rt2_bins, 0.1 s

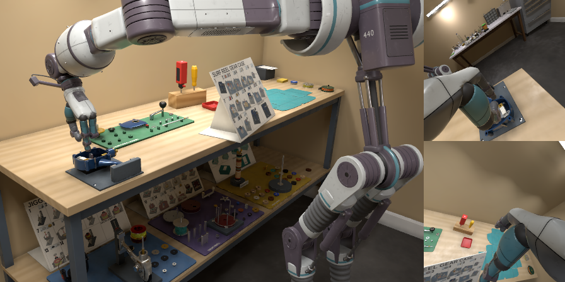R 597 68 567, 0 0 -100, 100 0 0, 119, tips 21 -14 152, 30 130 154, 6 130 155. L 294 833 107, 2 2 -100, 91 41 3, 4, tips 27 -46 133, 23 -87 159, 8 -54 93. Base. Camera -923 989 584, 83 -42 -37, -44 -90 3

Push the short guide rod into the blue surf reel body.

0 128 128 128 128 128 128 0 128 128 128 128 128 128 128 128 128 128 128 128 128 128 128 92 128 134 127 128 125 127 128 128 128 128 128 128
